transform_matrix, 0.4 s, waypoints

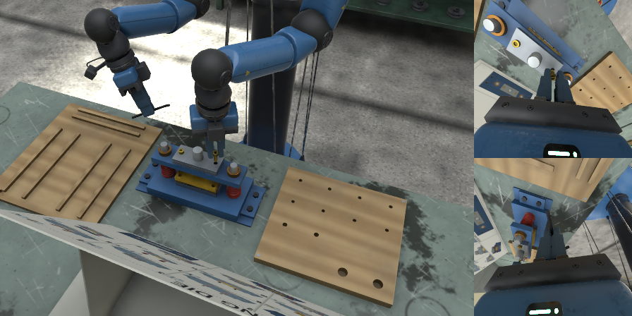R 399 -244 128, 12 37 -92, -93 -28 -23, 5. L 508 -42 147, -2 -1 -100, -35 94 0, 12. Base. Camera 1111 138 842, -64 -14 -75, -22 98 1
right matrix: 0.342 -0.932 0.117 0.399 -0.886 -0.278 0.371 -0.244 -0.313 -0.231 -0.921 0.128; gripper: 0.005
left matrix: -0.937 -0.350 -0.021 0.508 -0.350 0.937 -0.006 -0.042 0.022 0.001 -1.000 0.147; gripper: 0.012
base: 0.000 0.000 0.000

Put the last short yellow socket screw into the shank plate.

right matrix: 0.342 -0.932 0.117 0.399 -0.886 -0.278 0.371 -0.244 -0.313 -0.231 -0.921 0.129; gripper: 0.000
left matrix: -0.937 -0.350 -0.021 0.508 -0.350 0.937 -0.006 -0.043 0.022 0.001 -1.000 0.137; gripper: 0.000
